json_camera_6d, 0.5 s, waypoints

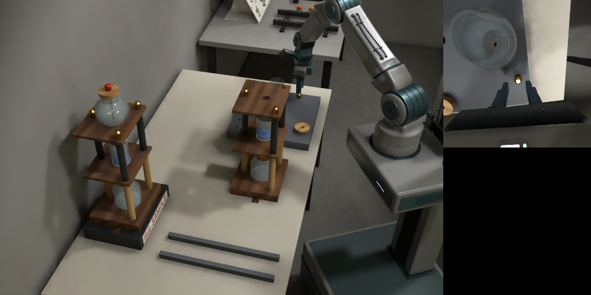R 327 -250 2273, 2 76 65, 33 -62 72, 36. Base. Camera 1325, -2 -77 -64
{"arm": {"position": [0.327, -0.250, 2.273], "rotation": [-0.945, -0.200, 0.258, 0.326, -0.617, 0.716], "gripper": 0.036}, "base": [0.000, 0.000, 0.000]}

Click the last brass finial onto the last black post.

{"arm": {"position": [0.327, -0.224, 2.300], "rotation": [-0.945, -0.200, 0.258, 0.326, -0.617, 0.716], "gripper": 0.036}, "base": [0.000, 0.000, 0.000]}
